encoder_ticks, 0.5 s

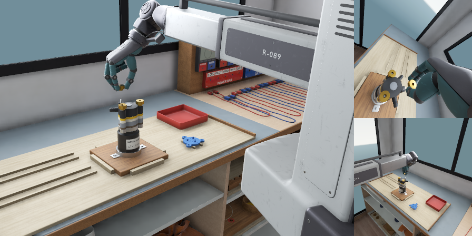R joints -20 93 189 36 -83 -76, 653 339 238, 0 -1 -100, -8 100 -1, 17, tips 14 32 122, 24 62 122, 6 65 123, -8 28 65, -17 31 56. Torso joints 710. Base. Camera -399 533 572, 87 -31 -38, -32 -95 3
1820,3101,189,2452,1101,1184,17,14,32,122,24,62,122,6,65,123,-8,28,65,-17,31,56,710,0,0,2048

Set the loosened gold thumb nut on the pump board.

1743,3140,96,2352,1245,1496,2,16,45,117,23,57,121,6,56,120,-8,29,63,-16,31,57,710,0,0,2048
